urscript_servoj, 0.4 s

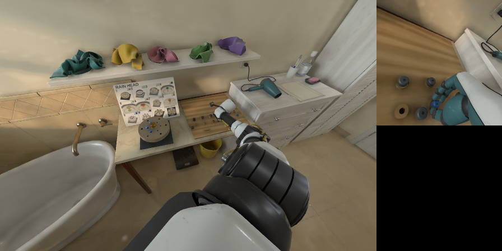R joints 5 52 53 25 -46 54, 328 -751 875, 0 0 -100, 39 -92 0, 14, tips 16 32 125, 24 59 126, 6 62 126, -10 40 66, -21 39 60. Torso joints 458. Base. Head -47 48. Camera 44 -65 1558, 46 -49 -75, -73 -68 0
servoj([0.0806, 0.9130, 0.9312, 0.4392, -0.7976, 0.9367])
rq_move(219)
set_thumb([0.016, 0.032, 0.125])
set_index([0.024, 0.059, 0.126])
set_middle([0.006, 0.062, 0.126])
set_ring([-0.010, 0.040, 0.066])
set_little([-0.021, 0.039, 0.060])
set_torso([0.458])
set_base([0.000, 0.000, 0.0000])
set_head([-0.8203, 0.8372])

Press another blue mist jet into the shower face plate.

servoj([0.0904, 0.9034, 0.9157, 0.4291, -0.7886, 0.9325])
rq_move(255)
set_thumb([0.016, 0.045, 0.121])
set_index([0.022, 0.050, 0.123])
set_middle([0.006, 0.055, 0.123])
set_ring([-0.010, 0.040, 0.065])
set_little([-0.021, 0.039, 0.059])
set_base([0.000, 0.000, 0.0002])
